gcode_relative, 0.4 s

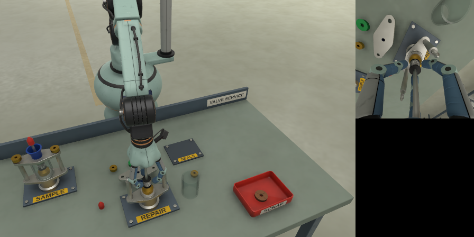R 599 -119 927, 1 0 -100, 100 -2 1, 35, tips 0 -26 146, 22 13 146, -22 12 146. Base. Camera 1126 -243 1566, -73 31 -61, 40 92 0

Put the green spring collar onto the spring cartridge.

G91 G1 X0.0 Y0.0 Z19.4 A0.0 B0.0 C0.0 S37.2
M100 (thumb) 0.0 0.2 0.9
